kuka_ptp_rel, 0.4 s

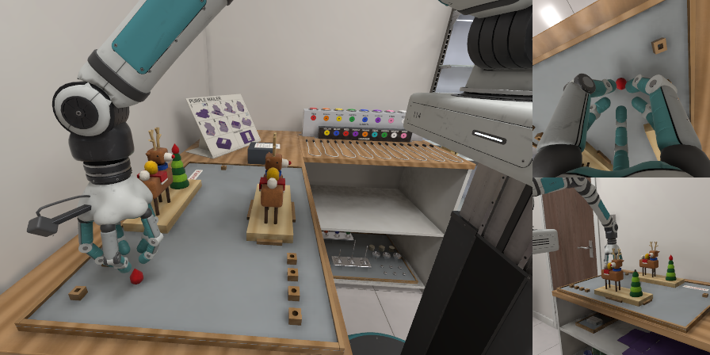R joints -12 62 72 0 45 88, 696 132 948, 0 -1 -100, 24 -97 1, 33, tips 0 -25 147, 23 -8 146, 15 20 147, -14 20 146, -24 -8 146. Torso joints 860. Base. Camera 441 468 1249, 4 -92 -39, -100 -6 3

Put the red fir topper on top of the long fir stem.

PTP_REL {A1 -0.06, A2 1.33, A3 -0.55, A4 -0.02, A5 -0.79, A6 0.07}
GRIP(33.9)
